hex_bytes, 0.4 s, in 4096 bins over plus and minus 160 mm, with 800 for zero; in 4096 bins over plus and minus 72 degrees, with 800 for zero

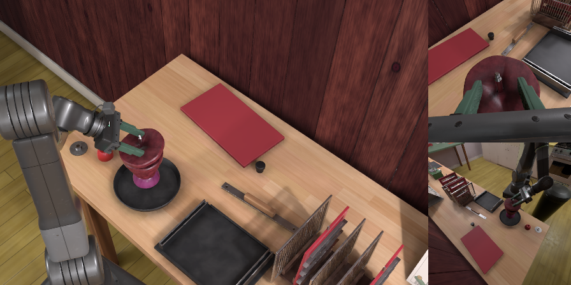R -200 1207 934, 78 63 5, 6 1 -100, 55. Base. Camera 1420, 0 79 61, 100 0 0

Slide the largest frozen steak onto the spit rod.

75F8098858008008007F6800800800
